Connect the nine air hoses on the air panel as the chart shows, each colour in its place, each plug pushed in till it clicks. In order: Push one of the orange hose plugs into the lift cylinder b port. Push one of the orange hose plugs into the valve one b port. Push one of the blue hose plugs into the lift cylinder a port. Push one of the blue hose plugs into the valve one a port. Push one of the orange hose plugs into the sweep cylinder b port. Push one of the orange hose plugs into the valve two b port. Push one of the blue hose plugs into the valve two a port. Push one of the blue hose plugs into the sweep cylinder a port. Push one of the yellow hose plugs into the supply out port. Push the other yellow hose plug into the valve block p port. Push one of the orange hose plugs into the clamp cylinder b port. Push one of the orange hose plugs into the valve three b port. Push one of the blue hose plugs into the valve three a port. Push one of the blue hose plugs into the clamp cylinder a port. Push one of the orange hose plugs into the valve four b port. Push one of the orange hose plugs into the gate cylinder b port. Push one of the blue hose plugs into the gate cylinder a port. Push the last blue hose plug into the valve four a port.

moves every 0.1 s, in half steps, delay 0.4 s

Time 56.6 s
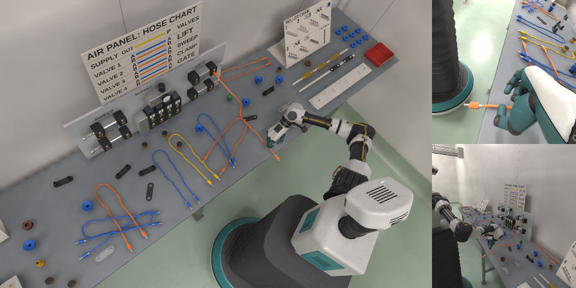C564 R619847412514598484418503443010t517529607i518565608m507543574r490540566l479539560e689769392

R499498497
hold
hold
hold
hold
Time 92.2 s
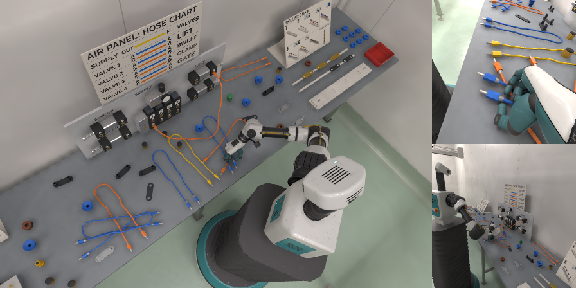C564 R565862396511592463406499467008t518530607i518563607m506543574r490540566l479539560e650788399

R502450501
R499452497
R498474496i500500499
hold
hold
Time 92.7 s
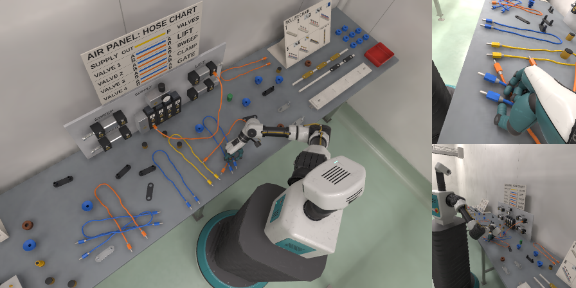C564 R565859396512592463405499467009t518530607i517564609m506543574r490540566l479539560e651783403

hold
R494506513
R489516524504502501500
R490526522
R493528510
R497528501
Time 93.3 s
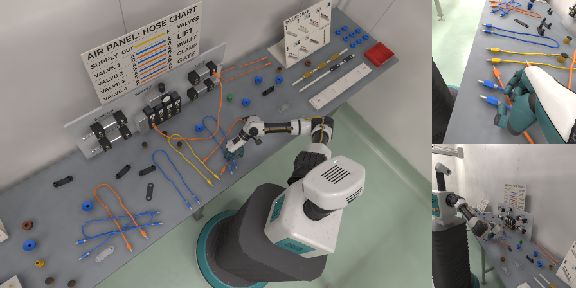C564 R565856396512592463405500467009t518530607i518564608m506543574r490540566l479539560e651779405

R498522496
R499512497
hold
hold
Rt500505500i500497502
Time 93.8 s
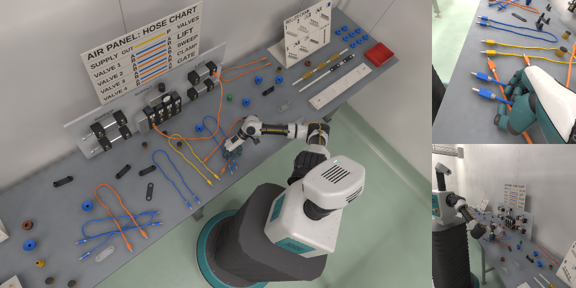C564 R564862399512593465405500468009t518530607i518564608m506543574r490540566l479539560e649788400

hold
Ri500501501
Rt500503500
hold
Rt500498499
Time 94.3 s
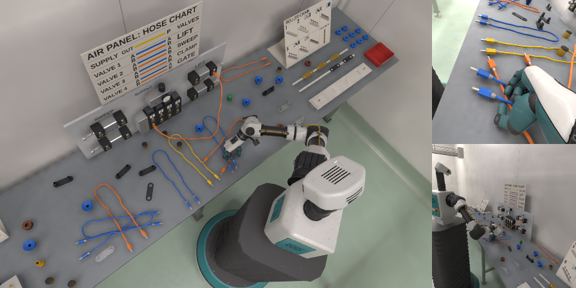C564 R563862399511593465405499468004t518534607i518561607m506543574r490540566l479539560e649789399

Rt500501497i500496499m500500498r500500498l500500498
Rt501507495i501491497m500500497r500500497l501500497
Rt501511494i502488496m500500497
R501502498t500501502i500499503m500500502r500500501l500500501
Rt499495503i499504503
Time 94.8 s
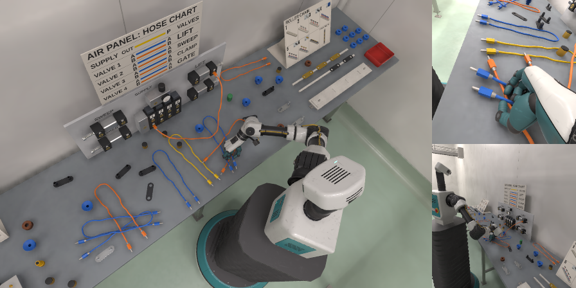C564 R563863399511593465405499468002t518535605i518562606m506544574r490540565l479539559e649789399

Rt500499500i500499501m500500501r500500501l500500501
Rt501506497i501493498m500500497r500500497l500500498
Rt502512494i502490496l501500497
Rt501511495i501490496m500500497
Rt501511494i501491496m500500497r500500497l501501497
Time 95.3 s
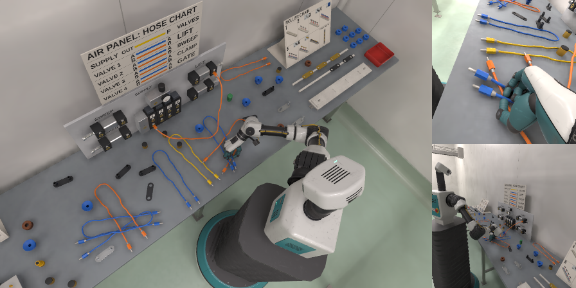C564 R564863400511593465405500468000t518537605i519558605m506543574r490540565l479539559e649789399

Ri501491496m500500497
Rm500500497r500500497l500500498
Ri502490496m500500497r500500497l500500498
R501494498m500500497l500500498
R501486498t502512494m500500497r500501498l500501498
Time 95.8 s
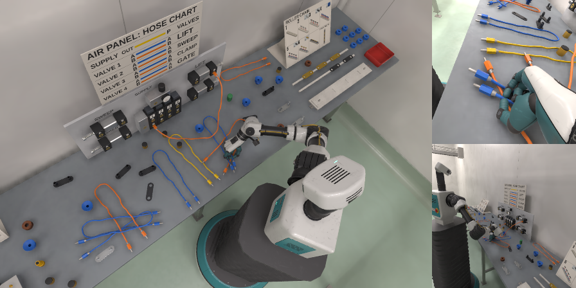C564 R563863399511593465405500468000t518539605i519555605m507543568r490540560l479540555e649789399

R502482494i501490495m500500497
R499484490t501513493m500501498r499501499l500501499
R502490487t501513492i501489494r499501499l500501499
R503494485m500501499
R503498488r500501499l500501499
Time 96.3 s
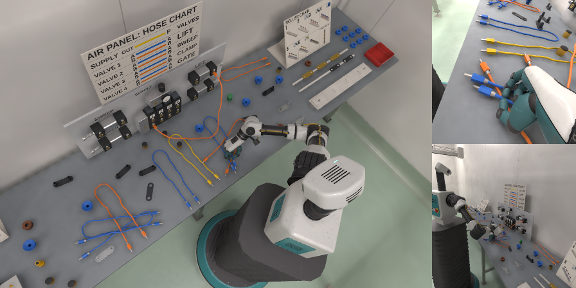C564 R564861399512593465405500468000t518539606i520555606m507544564r491541557l479540552e649786401

R501500491r500502499
hold
hold
hold
Rt502511493i502491495m500500501r500500501l500500501
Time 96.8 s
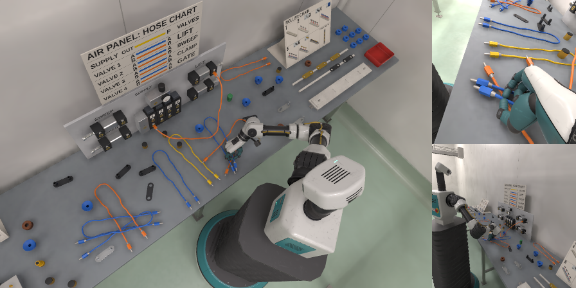C564 R565860397512593465405500468000t518539606i519555606m507545563r490542556l478542551e651785401

Rt500503497i500498498m500499505r500499502
Rt500493500i498507501m500498508r500499505l501498505
Rt499490501i497510501m500500506r500498505l501497507
Rt499489502i497511501m500500506r500499504
Rt500494501i499506501m500500505l500499504
Ri499502500r500500502
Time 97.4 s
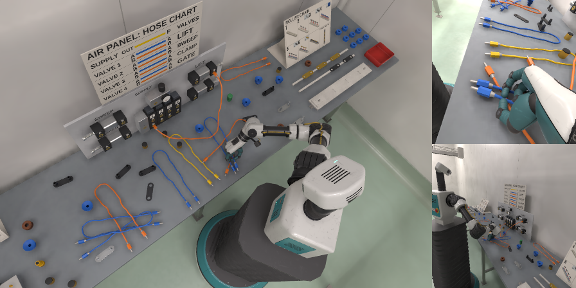C564 R565861397512593465405500468000t518538606i520556606m507543567r490542558l478541552e651785401

Rt500500499r500500502
Ri500499500r500500502
Rr500500502
R499492497
R499480497
R499470497r500499501
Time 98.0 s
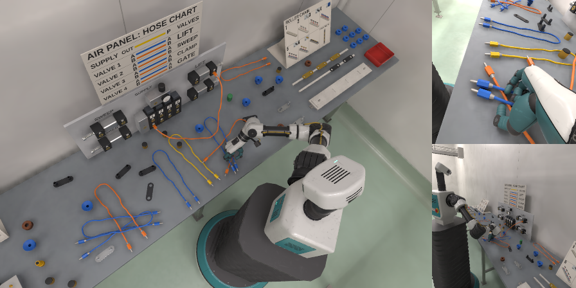C564 R565861397512593465405500468011t518528606i517566608m507543574r490541564l478539559e651785401

R498464499
R497470498
R497482498
hold
hold
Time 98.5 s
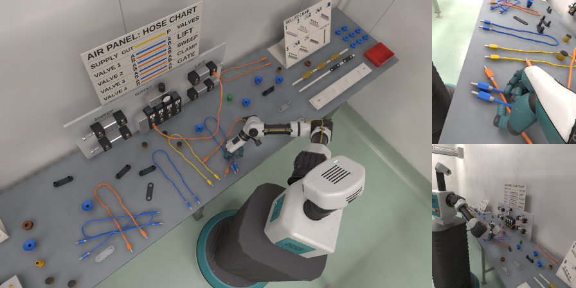C564 R565856397512593465405500468010t518528606i517565608m507543574r490540566l478539559e652779405

hold
R503512488500498500500t500502499i500498499
R506526480502496501500t500505498i501495498m500501498r500500498l501500499
R506536476t500502499i500498499m500501500r499500500l501500500
R505534482t500505498i501495498m500500498r500500498l501500499
R502528487501498498500t500499501i500502501m500500501r500500501l500500501
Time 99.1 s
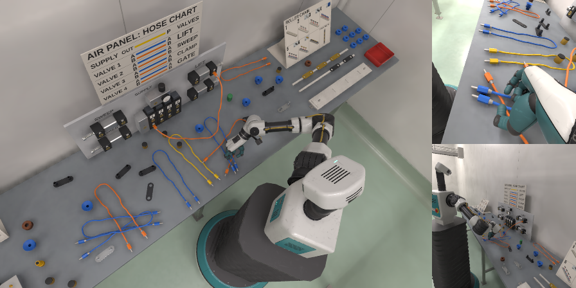C564 R565855396512593465405500468010t518529606i517565608m507543574r490540566l478539559e652777406

R500522493
R499512497t500497502i499503502
R499508497500500500500i499504503
hold
Ri499505504
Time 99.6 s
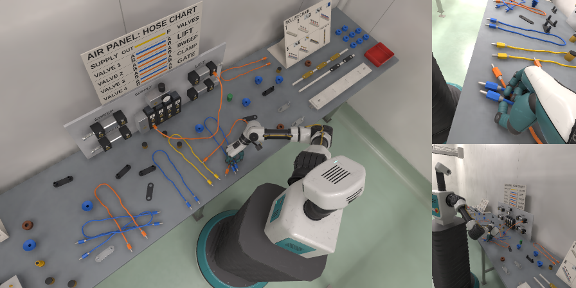C564 R566862393512593466406500466005t518532605i519561605m507543574r490540565l479539559e652787398

Ri498506504
Ri498506505r500500501
Ri498507505
hold
Ri498508505
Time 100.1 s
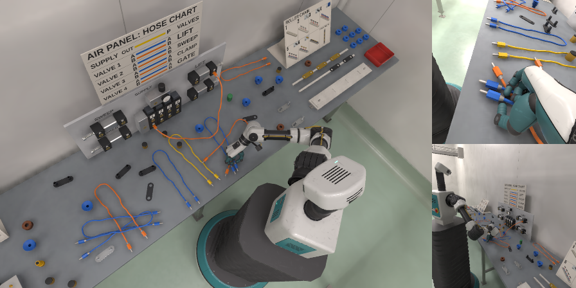C564 R566863392511593466406499466007t518530606i518561606m507544574r490540566l479539559e652788398

hold
Rt500505500i500498502
Ri500497501
Ri500496501
Rt500503500i500496501
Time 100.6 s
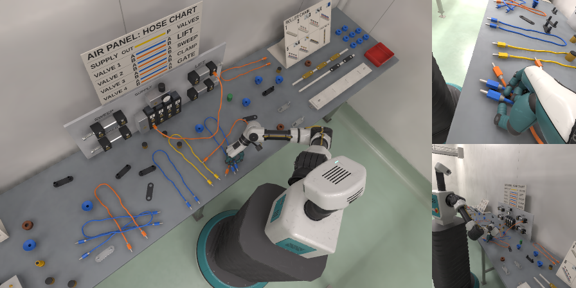C564 R566863392511593466406499466007t518530606i518562607m507544574r490540566l479539560e652788398

Ri500497501
Rt500499500i500501501
Rt500502498i500497499m500500499r500500499l500500499
Rt501508495i502491496m500500497r500500497l501500497
Rt501512493i502488494
